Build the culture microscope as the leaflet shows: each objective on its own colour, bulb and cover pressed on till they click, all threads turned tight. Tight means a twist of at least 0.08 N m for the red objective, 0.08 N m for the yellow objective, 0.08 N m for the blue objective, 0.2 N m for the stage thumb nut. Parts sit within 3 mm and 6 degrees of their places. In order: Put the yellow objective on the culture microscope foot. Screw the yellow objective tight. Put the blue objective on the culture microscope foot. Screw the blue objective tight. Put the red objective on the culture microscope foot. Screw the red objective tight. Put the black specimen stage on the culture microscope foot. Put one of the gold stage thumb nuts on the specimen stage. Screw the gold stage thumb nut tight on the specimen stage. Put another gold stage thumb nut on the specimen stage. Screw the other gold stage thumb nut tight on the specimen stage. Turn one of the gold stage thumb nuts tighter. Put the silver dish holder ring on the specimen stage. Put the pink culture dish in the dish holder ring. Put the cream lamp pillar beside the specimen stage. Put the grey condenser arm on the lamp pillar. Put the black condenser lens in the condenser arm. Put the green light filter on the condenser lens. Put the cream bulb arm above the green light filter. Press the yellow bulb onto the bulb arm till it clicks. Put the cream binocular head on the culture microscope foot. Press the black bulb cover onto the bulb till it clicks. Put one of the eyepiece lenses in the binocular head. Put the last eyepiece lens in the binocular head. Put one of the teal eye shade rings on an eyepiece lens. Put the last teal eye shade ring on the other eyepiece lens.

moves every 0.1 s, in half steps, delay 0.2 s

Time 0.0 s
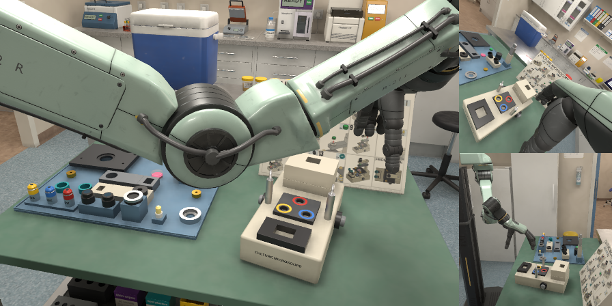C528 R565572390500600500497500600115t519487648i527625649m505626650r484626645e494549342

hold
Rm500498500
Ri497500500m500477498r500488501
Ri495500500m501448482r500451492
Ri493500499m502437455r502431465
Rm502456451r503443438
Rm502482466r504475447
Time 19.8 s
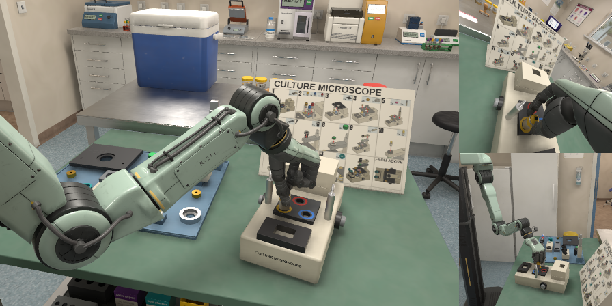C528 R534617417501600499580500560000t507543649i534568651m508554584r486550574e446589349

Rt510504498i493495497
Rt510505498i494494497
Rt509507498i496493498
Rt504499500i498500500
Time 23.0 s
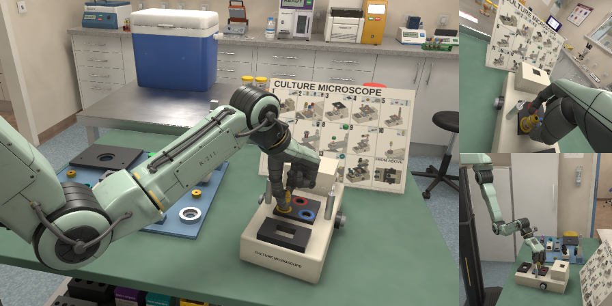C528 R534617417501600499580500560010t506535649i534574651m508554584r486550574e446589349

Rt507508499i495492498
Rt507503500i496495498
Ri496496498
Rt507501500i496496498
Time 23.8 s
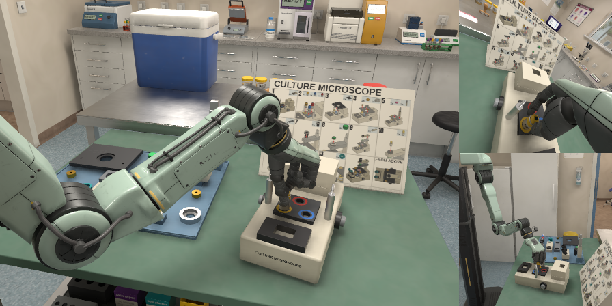C528 R534617417501600499580500560002t508541649i532570650m508554584r486550574e446589349

Rt510506498i495494498
Ri496493498
Rt504499500i498501500
Rt502496500i499504500
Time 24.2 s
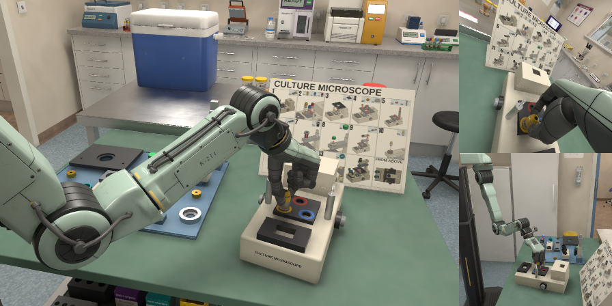C528 R534617417501600499580500560009t516536649i523573651m508554584r486550574e446589349

Rt501496500i501504500
Rt496498500i505502500
Rt489502500i511499500
Rt485506500i514494500
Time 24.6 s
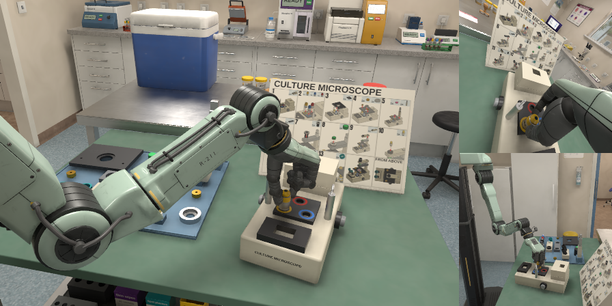C528 R534617417501600499580500560014t519533649i521577651m508554584r486550574e446589349

Rt487508499i512492499
Rt495508499i505492499
Rt502508500i498492499
Rt506508500i494492499
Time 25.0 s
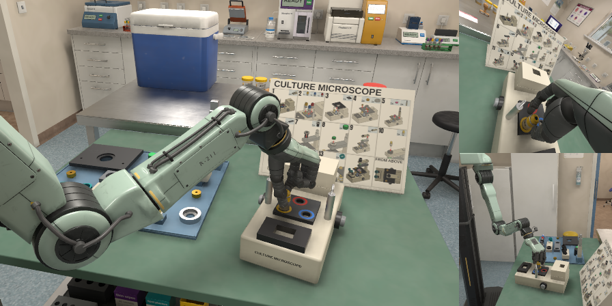C528 R534617417501600499580500560007t504537649i537572651m508554584r486550574e446589349

Rt508505500
Ri496496498
Rt506502500i496496498
Rt507502500i495497498
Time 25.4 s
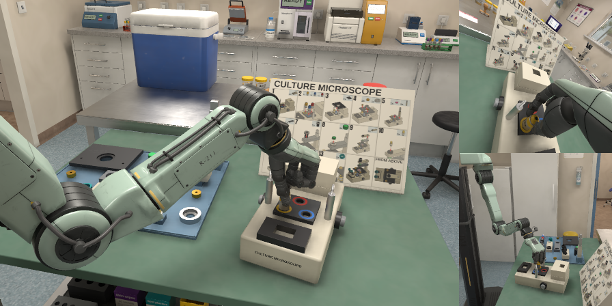C528 R534617417501600499580500560000t506544649i535567651m508554584r486550574e446589349

Rt508503499i494497498
Rt510503498i494496497
Rt511504498i494495497
Rt510505498i494494498
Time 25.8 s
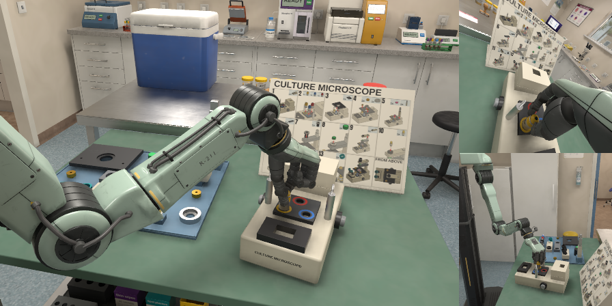C528 R534617417501600499580500560003t509540649i531571651m508554584r486550574e446589349

Rt509507498
Rt504500500i497500500
Rt502497500i499503500
Rt501496500i500504500
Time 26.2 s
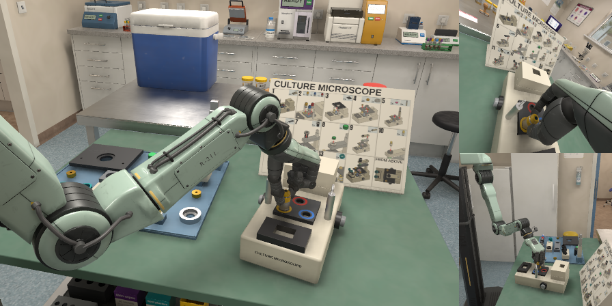C528 R534617417501600499580500560009t517536649i522574650m508554584r486550574e446589349

Rt498497500i502503500
R500500500t492500500i508500500
Rt486504500i513496500
Rt486508500i514492500
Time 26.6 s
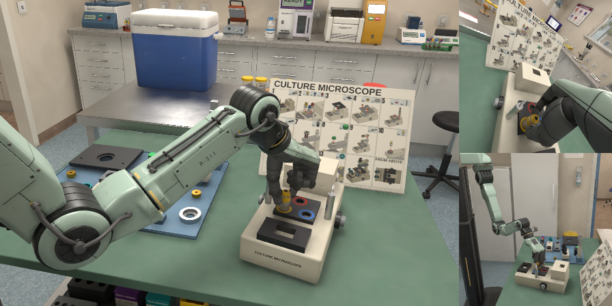C528 R534617417501600499580500560015t519532649i522577651m508554584r486550574e446589349

Rt492509499i508492499
Rt500509500i501492499
Rt505508499i495492498
Rt507508499i495492498
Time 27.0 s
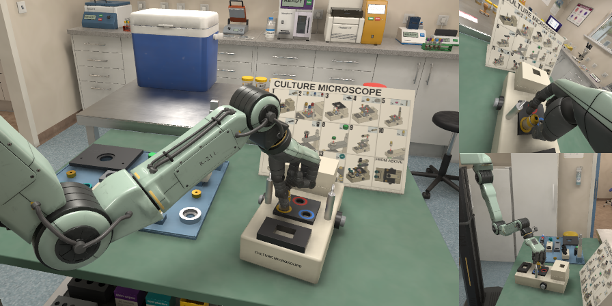C528 R534617417501600499580500560004t503539649i538570650m508554584r486550574e446589349

Rt506503500i496495499
Rt506502500i496496498
Rt507502500i495497498
Rt508502499i494497498
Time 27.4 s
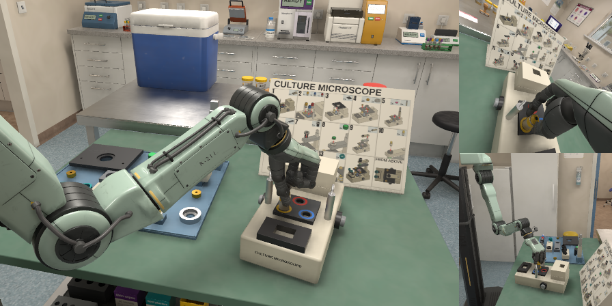C528 R534617417501600499580500560000t506544649i535567650m508554584r486550574e446589349

Rt510502499i494496498
Rt511503499i494496498
Rt510505499i494495498
Rt509506498i495494498
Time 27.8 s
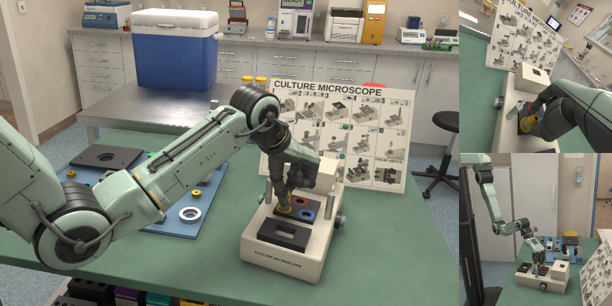C528 R534617417501600499580500560005t510539649i530571651m508554584r486550574e446589349

Rt508507498i497493498
Rt503498499i498501499
Rt501496500i499504500
Rt500496500i501504500
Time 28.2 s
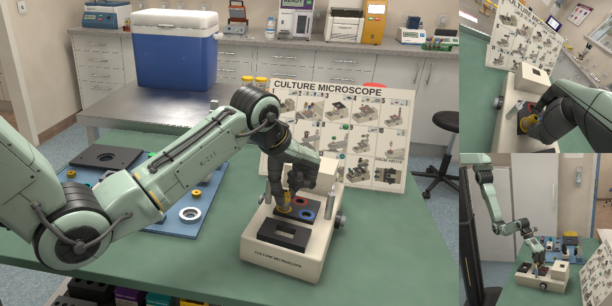C528 R534617417501600499580500560009t518536649i522574651m508554584r486550574e446589349

Rt495498500i506502500
Rt488502500i511498500
Rt485507500i514494500
Rt489509500i510492500
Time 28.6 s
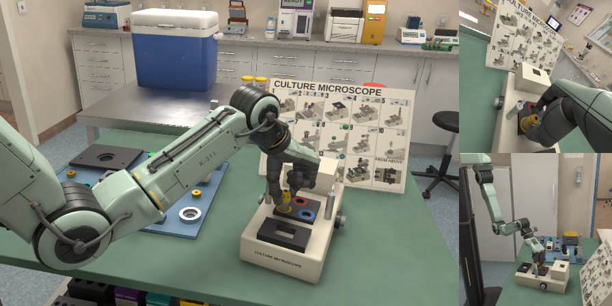C528 R534617417501600499580500560015t517532649i524577650m508554584r486550574e446589349

Rt497509499i504492499
Rt503509499i497492498
Rt507508499i495492498
Rt507504500
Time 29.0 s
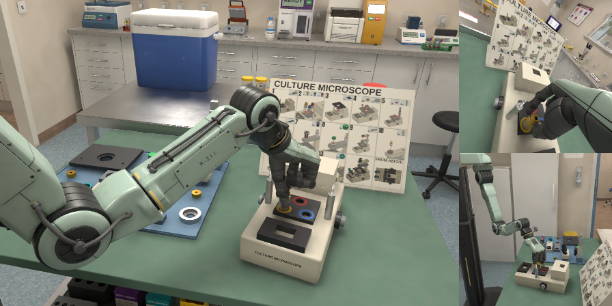C528 R534617417501600499580500560002t503540649i538569650m508554584r486550574e446589349

Ri496495499
Rt507502500i496496498
Rt508502500i495497498
Rt509502499i494497498
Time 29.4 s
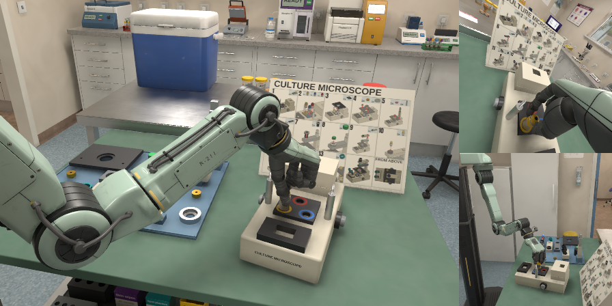C528 R534617417501600500580500560000t507543649i534568650m508554584r486551574e446589349

Rt510503499i493496498
Rt510504499i493495498
Rt510505498i494494498
Rt509507498
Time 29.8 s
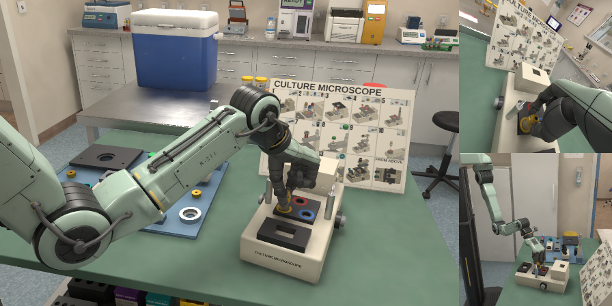C528 R534617417501600499580500560006t511538649i528572651m508554584r486551574e446589349

Rt504499499i497501499
Rt502497500i499504500
Rt501496500i500504500
Rt497497500i504503500
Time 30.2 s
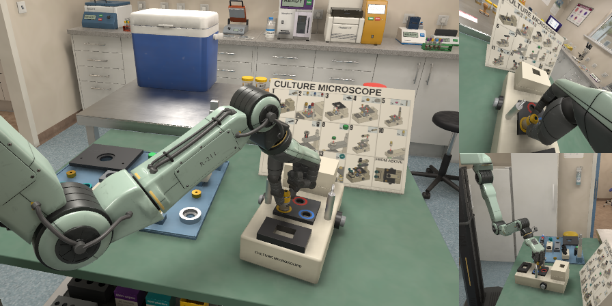C528 R534617417501600499580500560010t518535649i521574650m508554584r486550574e446589349

Rt491500500i510499500
Rt486505500i514495500
Rt486509500i512492500
Rt493509500i506492500
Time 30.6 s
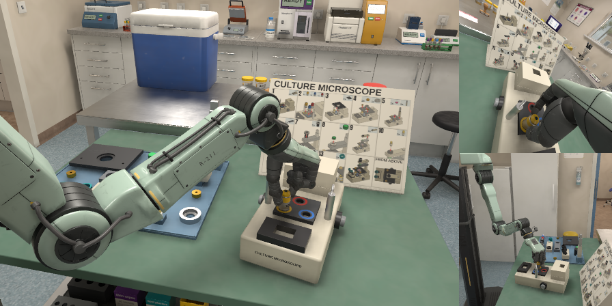C528 R534617417501600499580500560015t515532649i526577650m508554584r486550574e446589349

Rt501509500i500492499
Rt506508499i495492498
Rt507507499i495493498
Rt506503500i496495499
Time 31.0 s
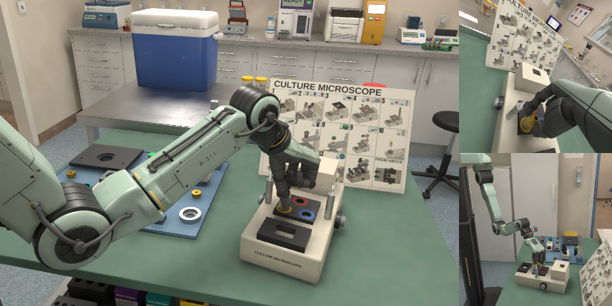C528 R534617417501600499580500560000t503542649i537568650m508554584r486550574e446589349

Rt506502500i496496498
Rt507501500i495497498
Rt508501499i494497498
Rt509502499i494496498
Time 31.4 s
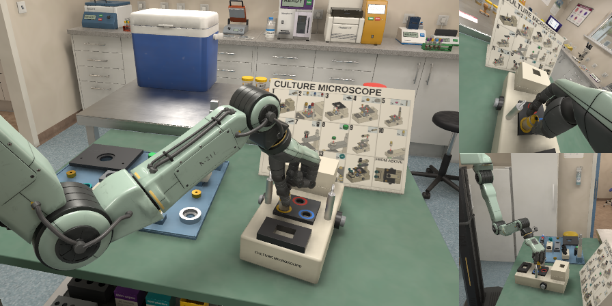C528 R534617417501600499580500560000t507543649i534568651m508554584r486550574e446589349

Rt510503498i494495497
Rt510505498i494495497
Rt509506498i495494498
Rt507507498
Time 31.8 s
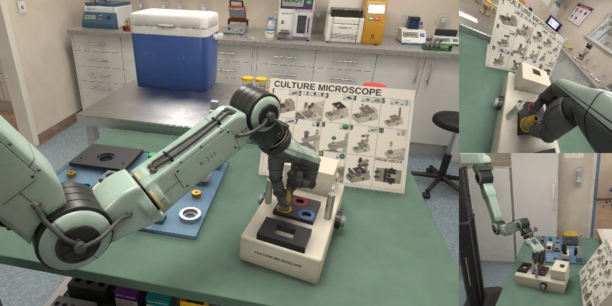C528 R534617417501600499580500560006t513538649i527572651m508554584r486550574e446589349

Rt503498500i499502500
Rt501495500i500504500
Rt499496500i502504500
Rt493499500i507501500
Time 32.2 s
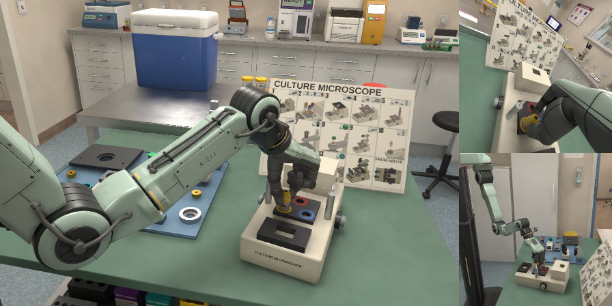C528 R534617417501600499580500560011t519534649i521575650m508554584r486550574e446589349

Rt487504500i512497500
Rt485508500i514493500
Rt490509500i509492500
Rt498508500i502492499
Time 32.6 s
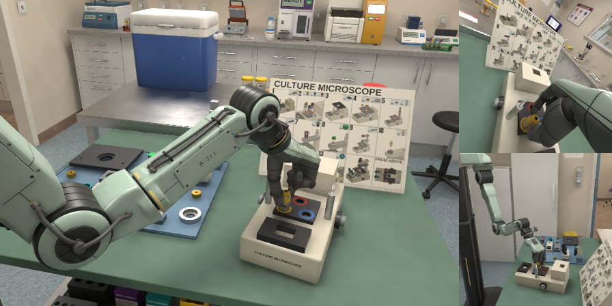C528 R534617417501600499580500560014t512533649i529577650m508554584r486550574e446589349

Rt504508499i496492498
Rt507508499i494492498
Rt507504500i496495499
Rt506502500i496496499
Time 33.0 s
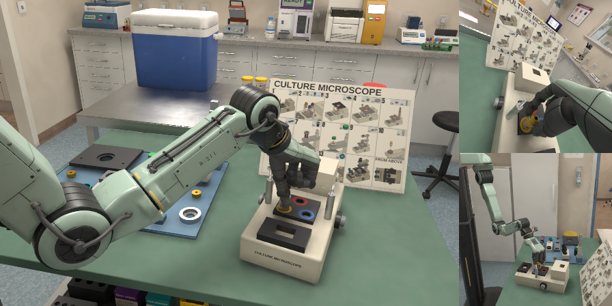C528 R534617417501600499580500560000t504543649i536567650m508554584r486550574e446589349

Rt507502500i496496498
Rt508501499i495496498
Rt509502499i494496498
Rt510503499i494496498
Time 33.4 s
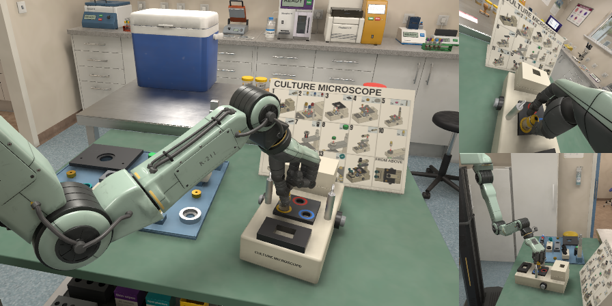C528 R534617417501600500580500560000t507542649i533569651m508554584r486550574e446589349

Rt510504498i494495497
Rt510506498i495494497
Ri496493498
Rt504499500i498501500
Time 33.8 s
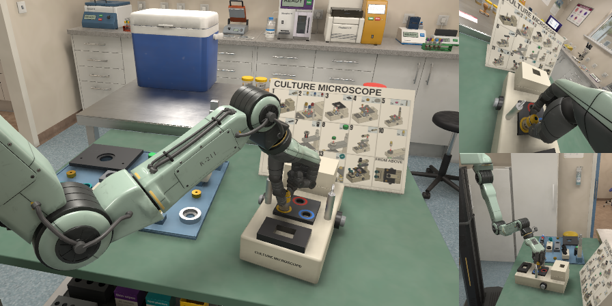C528 R534617417501600499580500560007t514537649i526573651m508554584r486550574e446589349

Rt501496500i499504500
R498500501t500496500i500504500
Rt496498500i505502500
Rt489502500i511499500
